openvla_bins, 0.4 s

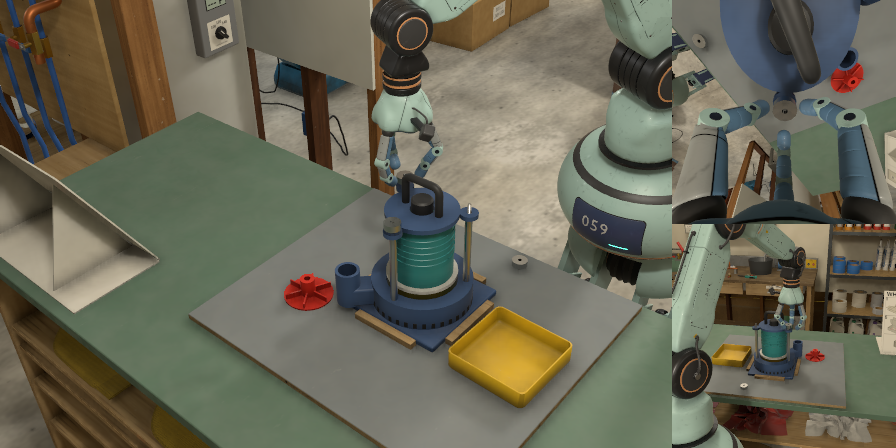R 110 -89 1335, 5 81 58, -99 -5 16, 41, tips 0 -27 146, 25 14 147, -25 14 147. Camera 1802, -6 -81 -58

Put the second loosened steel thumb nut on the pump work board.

131 132 123 134 202 182 60 128 131 127 124 126 127 132 126 127
